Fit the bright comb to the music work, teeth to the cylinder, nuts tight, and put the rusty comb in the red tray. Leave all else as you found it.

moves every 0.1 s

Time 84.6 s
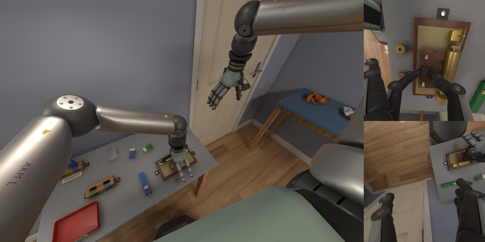C546 R552583368500600499405500468126t500425645i523574647m500574647r477574647e595497307 L495655329500600500450500587009t500514644i523406636m500487647r477407637e436546304

L500498498i500504503r500507504
L500493498t500483493i500503502r500507504
L500488498m500528484r500507504
L499484498i500502501r500507504
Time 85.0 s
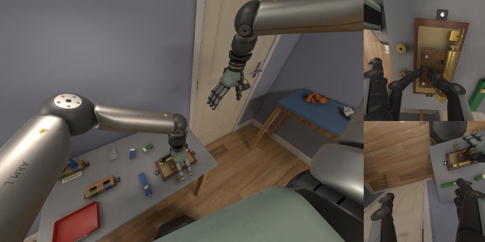C546 R552583368500600499405500468126t500425645i523574647m500574647r477574647e595497307 L495653329500600500450500587008t500514644i523410640m500489646r477414641e436544303

L499481498i500502501m500526485r500507504
L498476498i500503502r500506503
L493473496i500504502
L482473488e479477494
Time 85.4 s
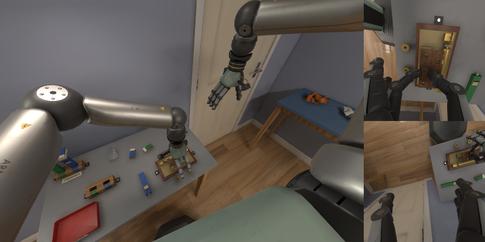C546 R552583368500600499405499468126t500425645i523574647m500574647r477574647e595497307 L494644328500600500450500587008t500514645i523413641m500489646r477421645e432538303

L470476480e466478491
L460485474i500503501r500501500e459487489
L455495471i500504502e454493486
L453499470e454495483
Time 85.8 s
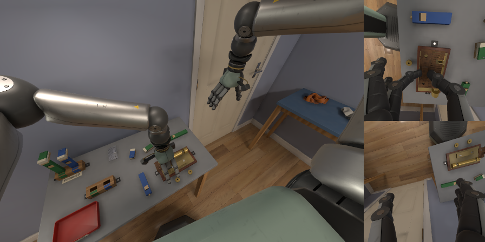C546 R552583368500600499405500468126t500425645i523574647m500574647r477574647e595497308 L478638318500600500450500587008t500514645i523418643m500489646r477423645e415532298

L453499469500499500500i500504502e455496480
L454499469e455496477
L453499469e457497474
L453499470e459499471
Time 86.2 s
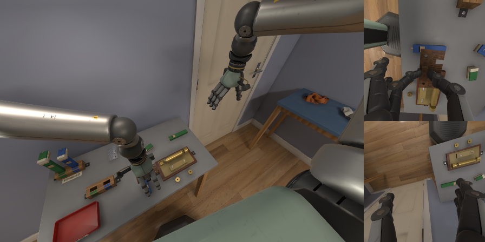C546 R552583368500600499405499468126t500425645i523574647m500574647r477574647e596497308 L457638306501600501449500586008t500514645i523421645m500489646r477423645e395530288

L453500469e460499467
L454500469
L453499469
L453499469
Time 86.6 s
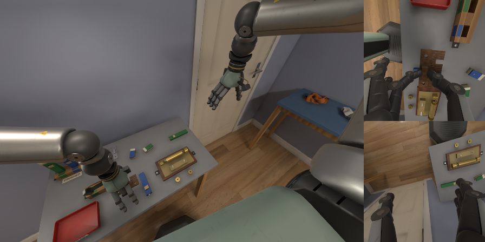C546 R552583368500600499405499468126t500425645i523574647m500574647r477574647e596497308 L437638293501600500449500586008t500514645i523421645m500489646r477423645e376530271

L453499470500499501500e466502449
L453499470e466510442
L454499470e468519435
L453500468
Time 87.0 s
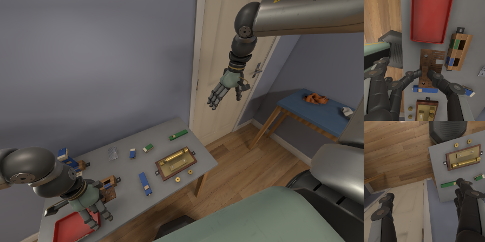C546 R552584368500600499405499468126t500425645i523574647m500574647r477574647e596497308 L416638281501600501449500586008t500514645i523421645m500489646r477423645e360535245

L454500469
L456504470
L459511472499499501500
L470523480
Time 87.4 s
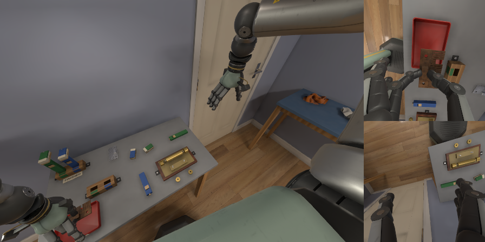C546 R552583368500600499405500468126t500425645i523574647m500574647r477574647e596497308 L399640270501600501449500586008t500514645i523421645m500489646r477423645e354545214

L481532487e500519482
Re497501501 L491528494e500515495
L497520498e500509501
L501510499e500504503
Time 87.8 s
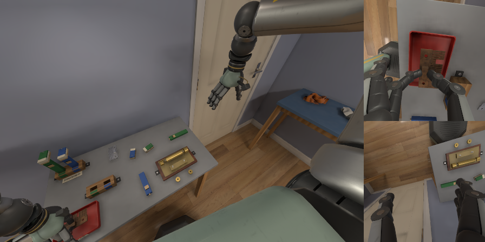C546 R552583368500600499405500468126t500425645i523574647m500574647r477574647e596497308 L391653265501600500448500585008t500514645i523421645m500489646r477423645e355551209

L502502499e500502502
L501499499e500501501
hold
hold
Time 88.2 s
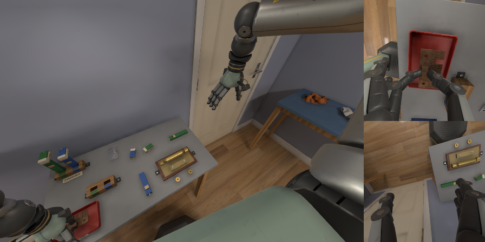C546 R552583368500600499405500468126t500425645i523574647m500574647r477574647e596497308 L391654265500600500448500585008t500514645i523421645m500489646r477423645e354552210

hold
hold
hold
L502499500
hold
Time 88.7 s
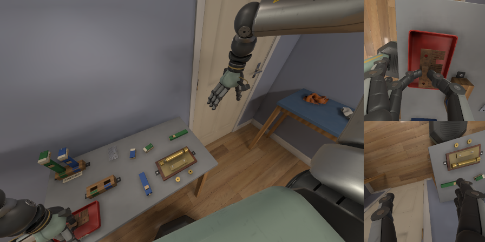C546 R552583368500600499405500468126t500425645i523574647m500574647r477574647e596497308 L391654266500600500448500585008t500514645i523421645m500489646r477423645e354552210

hold
hold
L499507499500502500500
L497516499500504500500
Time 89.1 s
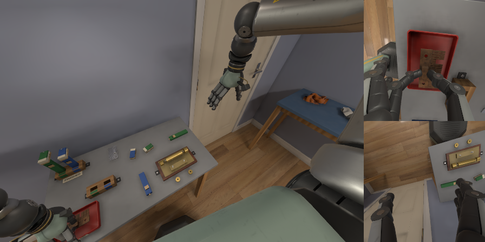C546 R552583368500600499405500468126t500425645i523574647m500574647r477574647e596497308 L391655266500600500449500586008t500514645i523421645m500489646r477423645e354552211

L497518499
L499516499
L500509499
Le500504499
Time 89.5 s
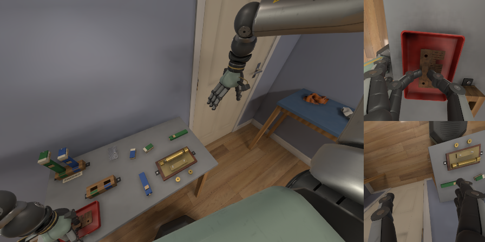C546 R552583368500600499405500468126t500425645i523574647m500574647r477574647e596497308 L390662266500600500451500587008t500514645i523421645m500489646r477423645e354554213

L501499499
hold
hold
hold
L500501500
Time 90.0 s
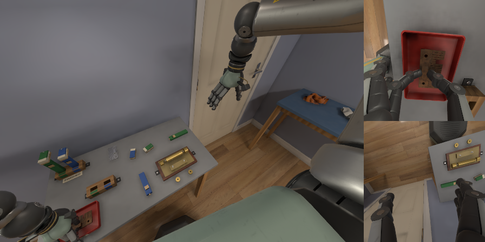C546 R552583368500600499405500468126t500425645i523574647m500574647r477574647e596497308 L390662266500600500451500587008t500514645i523421645m500489646r477423645e354555212

L500503499
L500504499
L501504499
L501499499
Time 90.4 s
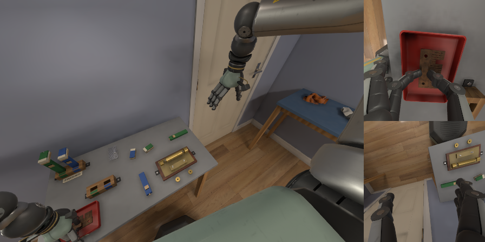C546 R552583368500600499405500468126t500425645i523574647m500574647r477574647e596497309 L390664266500600501451500587008t500514644i523421645m500488646r477423645e354555212

hold
L500499500t500484493i500501500m500527484
hold
hold
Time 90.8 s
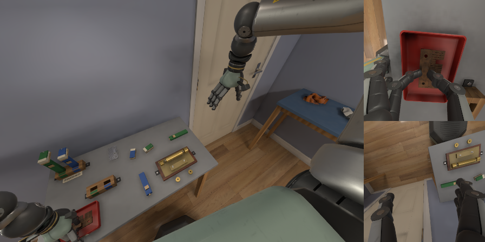C546 R552583368500600499405500468126t500425645i523574647m500574647r477574647e596497308 L390663266500600500451500587007t500514644i523422645m500489646r477423645e354555212

hold
Lt500491497m500516493
Lt500499500m500502500
Lt500501500m500499500
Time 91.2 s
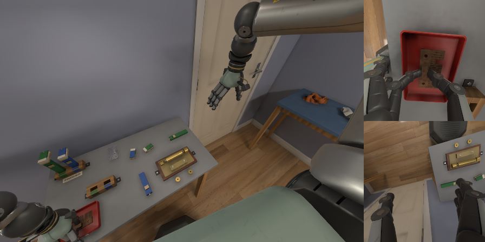C546 R552583368500600499405500468126t500425645i523574647m500574647r477574647e596497308 L390663266500600500451500587010t500515645i523422645m500487647r477423645e354555212

hold
Lt500501499m500500499
Lm500500499
Lt500505499m500497499
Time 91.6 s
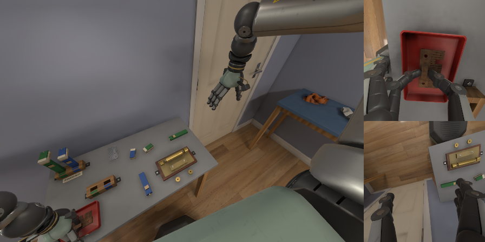C546 R552583368500600499405500468126t500425645i523574647m500574647r477574647e596497308 L390663266500600500451500587013t500516644i523422645m500486646r477423645e354555212

Lt500507500i500488494m500493500r500488494
Lt500506500i500486492r500486492
Lt500503501i500486492m500496501r500483490
Li500487491m500499500r500485490
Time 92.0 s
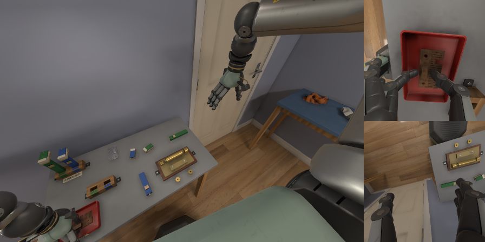C546 R552583368500600499405500468126t500425645i523574647m500574647r477574647e596497308 L390663266500600500451500587024t500522645i523409638m500480647r477408637e354555212

Li500490493r500488492
L501498499i500491493
L501496499r500497497
L500491500i500496497r500498498
